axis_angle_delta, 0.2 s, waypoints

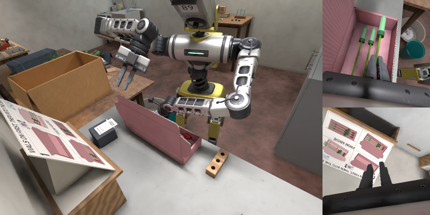R 490 -161 1237, 67 -26 -70, -17 86 -48, 17. L 283 -185 890, -18 -61 -77, -96 28 0, 5. Base. Camera 891 210 1535, -68 -38 -62, -41 90 -11

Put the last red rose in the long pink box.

right position: 0.0 0.0 0.0; gripper: 1.7
left position: -0.1 0.1 -1.8; rotation: 0.01 0.92 0.39 0.1; gripper: 0.0
base: 0.0 0.0 0.0
